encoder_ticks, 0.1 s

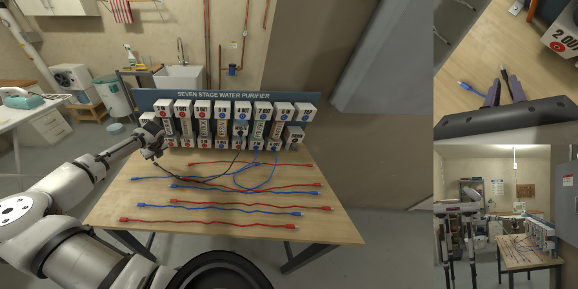R joints -79 99 97 99 -73 -73 -74, 752 335 69, 28 32 -91, 76 -65 1, 23. Torso joints 569. Base. Camera 255 4 589, 76 3 -65, 5 -100 0
1145,3171,3153,3174,1212,1217,1210,23,569,0,0,2048

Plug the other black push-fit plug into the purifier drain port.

1159,3167,3174,3161,1225,1214,1155,23,568,0,0,2048
